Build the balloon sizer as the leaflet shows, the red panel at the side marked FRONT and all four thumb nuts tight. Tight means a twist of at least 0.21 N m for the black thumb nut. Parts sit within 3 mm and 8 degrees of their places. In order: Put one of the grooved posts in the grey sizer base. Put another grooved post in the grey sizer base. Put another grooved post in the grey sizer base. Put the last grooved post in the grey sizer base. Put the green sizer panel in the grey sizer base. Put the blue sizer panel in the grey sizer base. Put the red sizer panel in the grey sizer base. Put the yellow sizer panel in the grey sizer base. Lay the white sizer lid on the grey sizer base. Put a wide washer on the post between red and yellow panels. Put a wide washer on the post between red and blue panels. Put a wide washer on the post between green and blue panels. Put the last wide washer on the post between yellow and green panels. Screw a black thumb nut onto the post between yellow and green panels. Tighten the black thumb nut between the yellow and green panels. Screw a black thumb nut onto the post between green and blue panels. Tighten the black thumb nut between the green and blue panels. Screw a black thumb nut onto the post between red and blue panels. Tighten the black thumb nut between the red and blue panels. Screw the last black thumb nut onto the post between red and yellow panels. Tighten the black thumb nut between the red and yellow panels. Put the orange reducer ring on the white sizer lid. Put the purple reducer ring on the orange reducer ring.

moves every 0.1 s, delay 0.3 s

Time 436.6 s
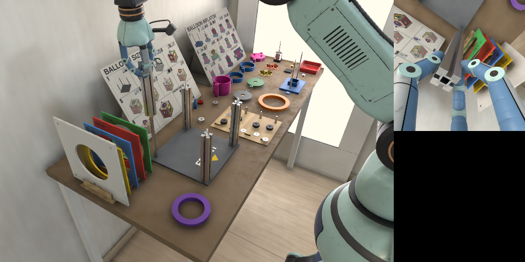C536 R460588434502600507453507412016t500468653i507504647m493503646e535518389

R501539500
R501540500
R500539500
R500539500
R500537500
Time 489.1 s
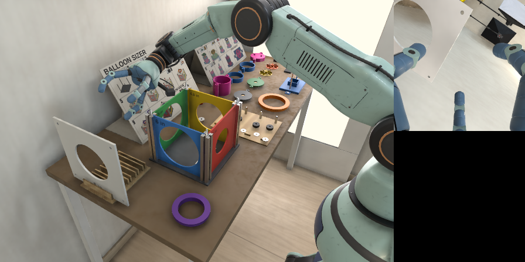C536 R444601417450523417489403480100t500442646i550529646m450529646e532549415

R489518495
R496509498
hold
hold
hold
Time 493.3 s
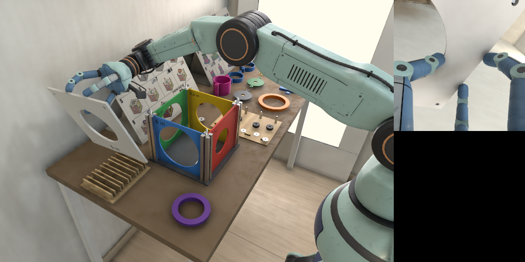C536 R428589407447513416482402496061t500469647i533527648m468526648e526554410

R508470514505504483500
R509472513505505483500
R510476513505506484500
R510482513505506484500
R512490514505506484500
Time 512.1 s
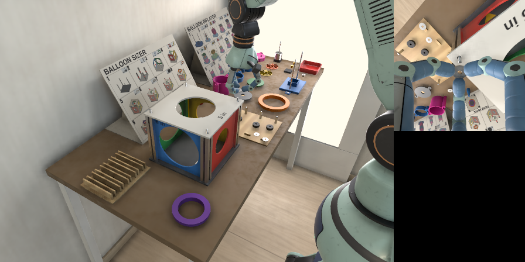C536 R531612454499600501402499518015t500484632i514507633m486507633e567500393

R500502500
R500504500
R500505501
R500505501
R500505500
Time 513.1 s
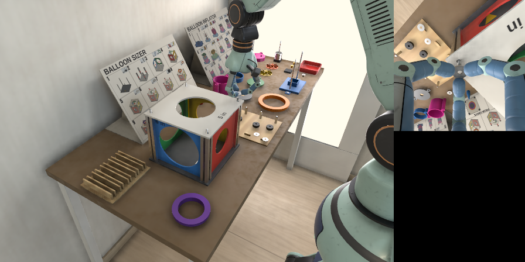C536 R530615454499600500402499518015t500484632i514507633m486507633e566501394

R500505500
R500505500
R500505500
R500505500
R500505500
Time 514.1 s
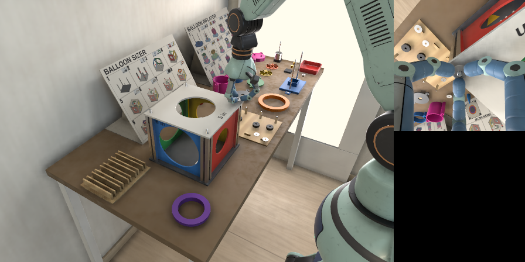C536 R530621454499600500402499518015t500484632i514507633m486507633e564503397

hold
Rt500501499i497499498m502498498
R500500500t500500501i499500500m501500500
Rt500498500i502501500m498501500
R500499500t500495500i504502500m496502500
R501496500m496503500
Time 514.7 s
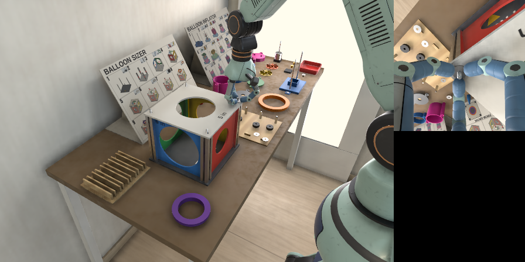C536 R530622454499600500402499518015t500484632i514507633m486507633e564503398

R502493500500501500500i503502500m497502500
R508490498500502500500
R516489496501504500500m499501500
R526499496501506500500i500501500
R532512497500508500500
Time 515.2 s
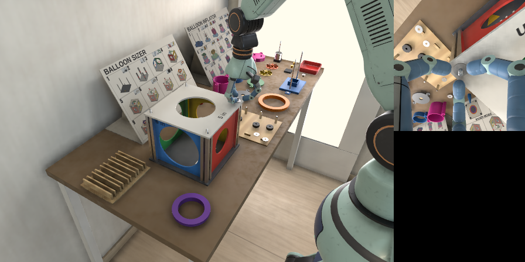C536 R532619454499600500402499520025t500479632i518510633m482510633e566502396

R531526500499509500500
R528535503500509500500
R524541506500509500500
R520543508500509500500
R518544509500508499500
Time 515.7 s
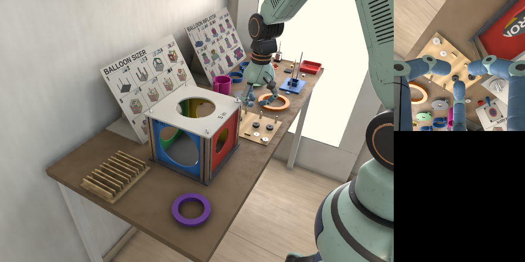C536 R546626453499600501405499532026t500479632i518510633m482510633e570500396

R517544509501508499500
R516541509501507500500
R514536508501506500500
R510526506
R506516504501502500500
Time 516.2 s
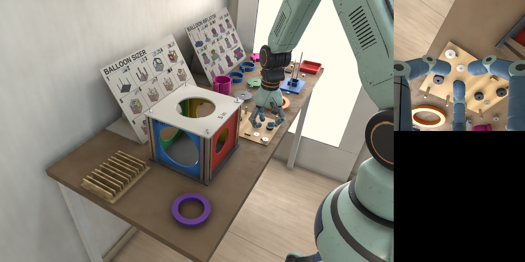C536 R557650458500600501412499547026t500479632i518510633m482510633e568512412

R503508502
R501502500500500500500
hold
hold
hold
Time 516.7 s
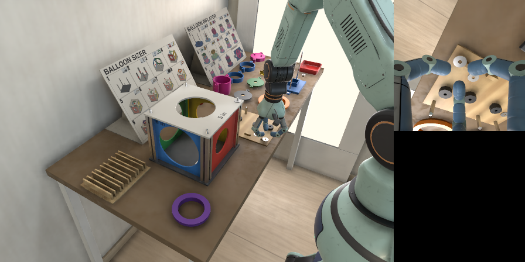C536 R561661461500600501414499551026t500479632i518510633m482510633e568521421

R499502500
R499504500
R499507500
R499510500
R499511500
R499511500500499500500
R499508501
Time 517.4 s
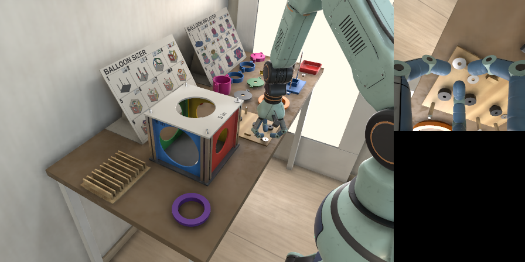C536 R560662460500600501414499551026t500479632i518510633m482510633e568522422

R500505501
R500502500
hold
hold
Rt500505500i496497500m504498500
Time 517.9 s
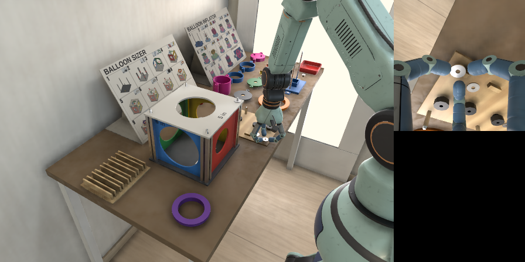C536 R560667461500600501414499551026t500479632i518510633m482510633e567526425

hold
Rt500505500i496497500m504498500
Rt500504500i495498500m505497500
Rt500504500i495498500
Rt500499500i499500499m501499499
Rt500501498i496498497m504498497
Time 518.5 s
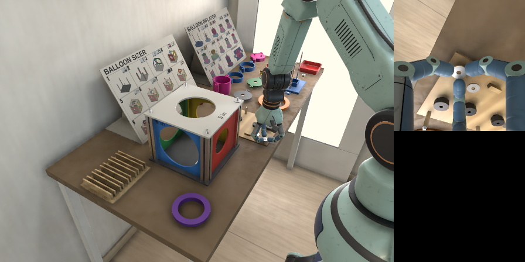C536 R560667460500600501414499551017t500484632i515508633m485509633e567526425

Rt500502497i495497495m505497495
R500501500i496497497
Rm505498497
R500501500
hold
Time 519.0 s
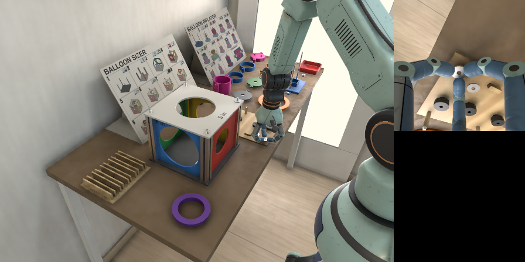C536 R560667461500600501414499551015t500484633i513507633m486508633e567526425

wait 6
R499494499
R498486498
R495473495
R491462491
R487455486
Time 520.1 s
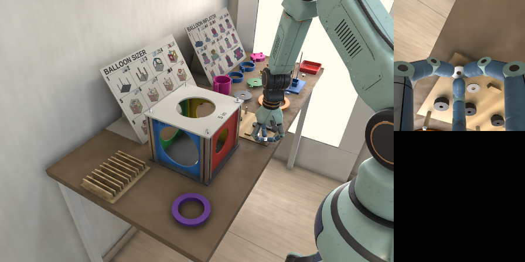C536 R560666460500600501414499551015t500484632i513507633m486508633e567525424

R483453483
R481454481499500500500
R479456478
R475461474i497496497m504498497
R472469470
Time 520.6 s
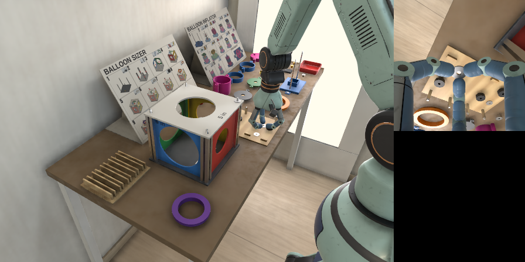C536 R553643453499600501414499551015t500484632i513507633m486508633e568506405

R468474467
R465478465
R463481466
R460483467
R458485468
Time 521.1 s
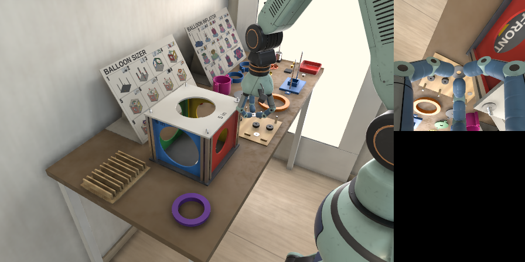C536 R538624437500600501414499551015t500484632i514507633m486508632e568496386

R458486470
R458488471
R461489473
R471492480
R481495487
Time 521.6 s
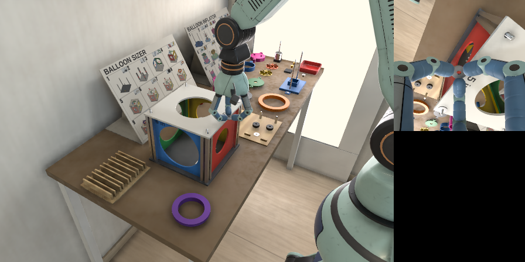C536 R516615419500600501414499551015t500484632i514506633m486508632e565495377

R490498494
Rm503497498
hold
hold
R500501500
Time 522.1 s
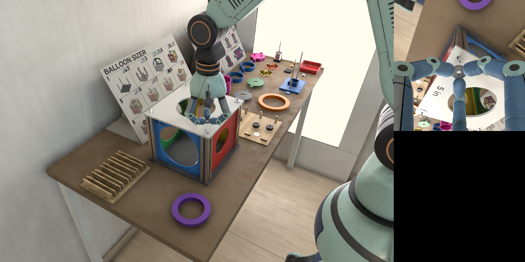C536 R504612411499600501414499551015t500484632i514506633m486508632e562495376

R500503500
R500505500
R500506501
R500506501
R500505500
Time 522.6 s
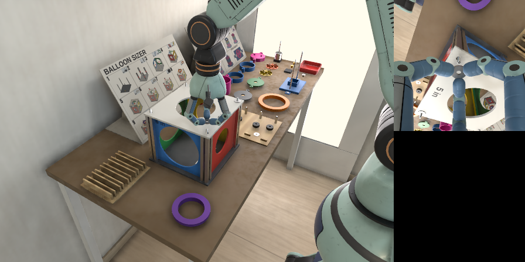C536 R504613411499600500414499551015t500483632i514506633m486507632e562496376

R500505500
R500505500
R500505500
R500505500
R499505500
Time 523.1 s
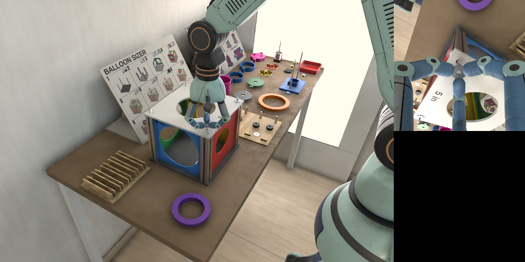C536 R504616411499600500414499551015t500483632i514506633m486507632e560497377

R500505500
R500505500
R500505500t500504498i496497497m502497499
R500505500
R500505500
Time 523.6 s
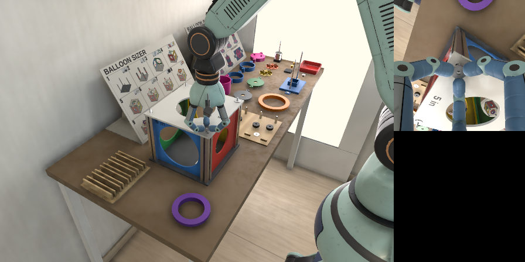C536 R504619411499600500414499551015t500483632i514506633m486507632e559497378

R500505500
R500505500
R500504500
hold
hold
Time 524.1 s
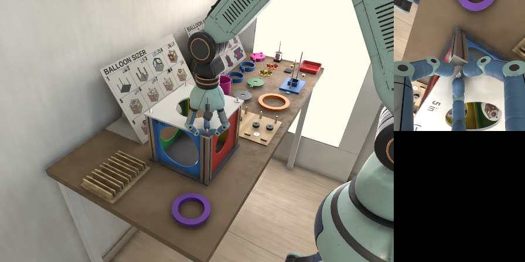C536 R504621411499600500414499551015t500484633i514506632m486507633e558498379

Rt500502499i498499499m502499499
R500500500t500499500i499500500m501500500
Rt500498500i502501500m498501500
R500499500t500495500i504502500m496502500
R501495500t500496500i505503500m495503500
R503491501m497502500
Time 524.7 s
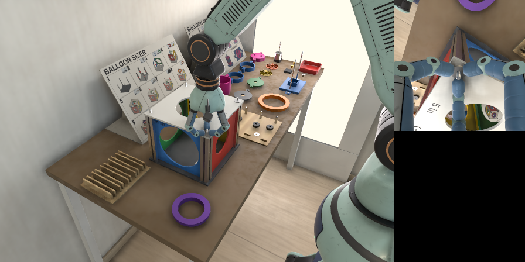C536 R504622411499600500414499551016t500483633i514506632m485507633e557499379

R511485504500499500500i502502500m499502500
R520482508500498500500
R532487513500496500500i500501500
R542497518500494500500
R544508520500493500500
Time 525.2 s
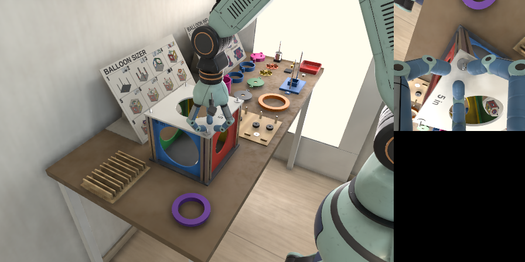C536 R509616413499600500413499549026t500479633i518510632m482510633e563495377

R544515521500493499500
R541520522500493499500
R539524524500493499500
R536527527501493499500
R533529529501493499500
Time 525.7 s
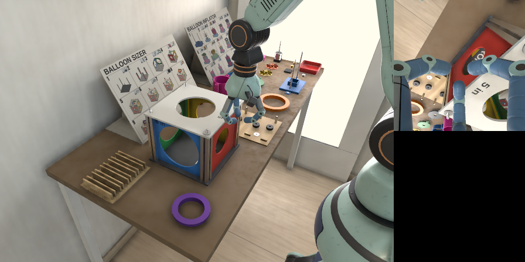C536 R532621424498600500407499538026t500479633i518510632m482510633e570494380

R528531531501493500500
R523533535501492500500
R518533538501492499500
R514533539501493499500
R510534539501493500500
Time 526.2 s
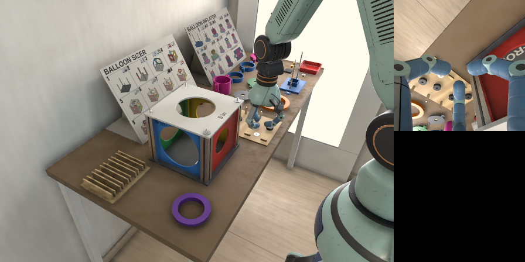C536 R548635439498600500403498526026t500479633i518510632m482510633e569499393

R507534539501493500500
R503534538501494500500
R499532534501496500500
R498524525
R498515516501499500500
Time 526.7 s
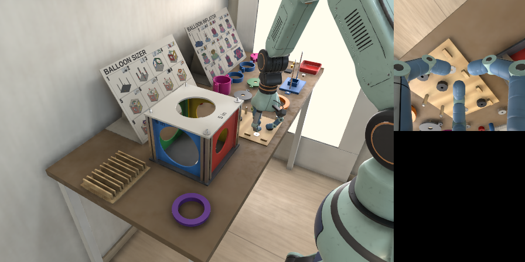C536 R555655462499600500401499511026t500479633i518510632m482510633e567519419

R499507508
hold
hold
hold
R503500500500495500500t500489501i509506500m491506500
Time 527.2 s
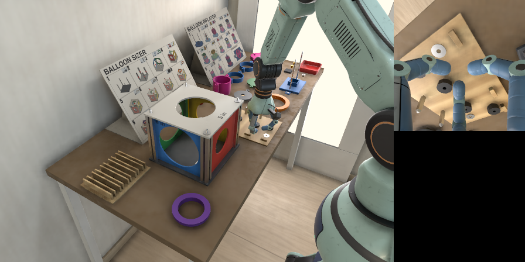C536 R554663470499600500400499509026t500479633i518510632m482510633e566527425

R507499498500488500500
R512498496500479500500
R516498495500470500500t500497499
R518499495500466500500
R517501496501468499500i501500500
R513501498501476499500
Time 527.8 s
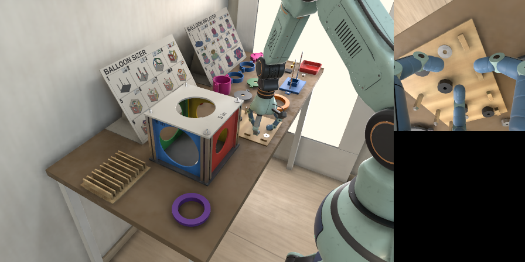C536 R558662469499600500401499485046t500468633i527516633m473516633e569525425

R509501498500486500500
R505500499500493500500
hold
hold
hold
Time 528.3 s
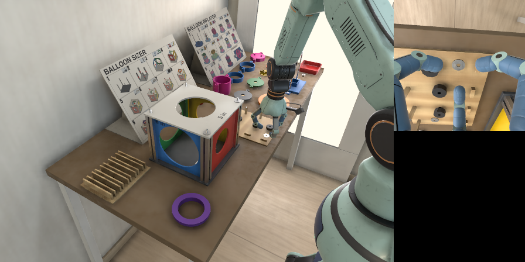C536 R565662467499600501417500444048t500468632i528516633m473516633e572524425

R500502500
R500504500
R500505500
R500505500
R500505500499500500500
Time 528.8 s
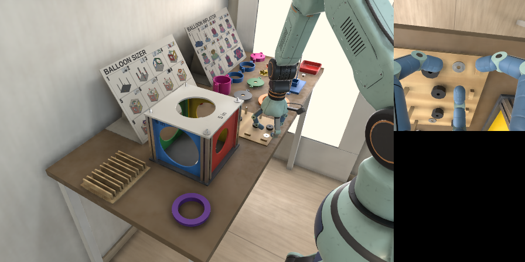C536 R566663467500600501418500443048t500468632i528516633m473516633e571524426

R500505500
R500505500
R500505500
R500505500
R500505500
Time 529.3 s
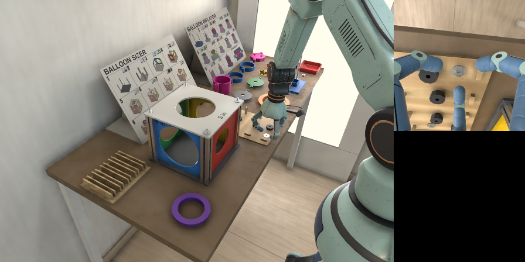C536 R566666467500600500418500443048t500468632i528516633m473516633e571526427

R500505500
R500505500
R500505500
R500505500
R500504500
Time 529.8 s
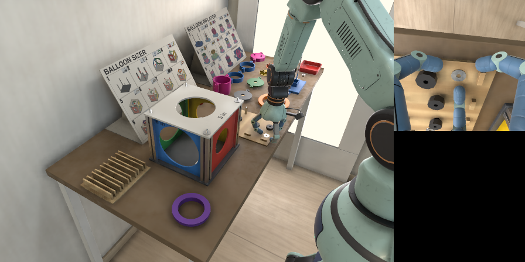C536 R565669467500600500418500443048t500468632i528516633m473516633e571529429

R500500500
Rm499500501
R500500500
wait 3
Rt500509500i492495500m508495500
Rt500512500i489494500m510494500
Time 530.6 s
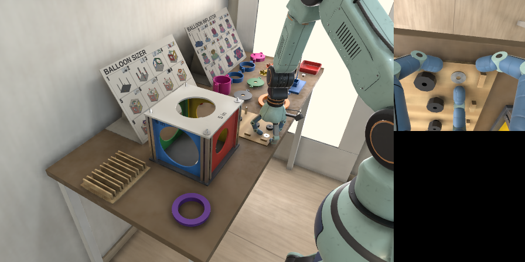C536 R565669467500600500418500443048t500468632i528516632m472516633e571529429

hold
Rt500504500i495498500
Rt500499500i499499499m501499499
Rt500501499i497498498m504498498
Rt500498500i499499500m501500500
Rt500501499i497498499m503498499
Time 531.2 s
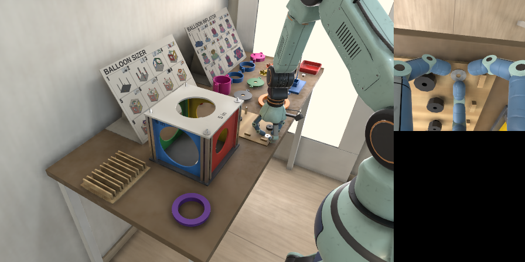C536 R565669467500600500418500443026t500479632i518510633m482510633e571529429

Rt500500501i500500501m500500501
Rt500502501i501501501m499501501
hold
Rt500501500
hold
